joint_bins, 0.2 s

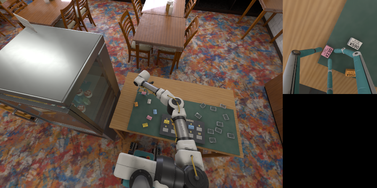R joints 76 -7 -97 53 82 -77 -115, 645 131 35, 0 0 -100, -100 6 0, 45, tips 0 -38 199, 21 12 200, -21 13 200. Torso joints 420. Base. Camera 50 13 1127, 47 11 -88, 23 -97 0

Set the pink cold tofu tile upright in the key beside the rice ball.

127 126 127 124 127 128 127 66 128 128 128 128 128 128 128 128 128 128 128 128 128
